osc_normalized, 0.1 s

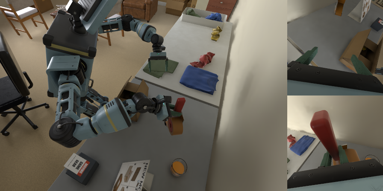R 569 -515 331, 87 -1 -49, -3 -100 -3, 22. L 567 -110 246, -3 -71 -70, -100 4 1, 108. Base. Camera 334 -853 905, 11 62 -78, 99 -14 3

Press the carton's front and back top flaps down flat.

[0.000, 0.000, 0.000, 0.000, 0.000, 0.000, 1.00, 0.000, 0.000, 0.000, 0.000, 0.000, 0.000, -0.96, -0.023, 0.072, -0.032]
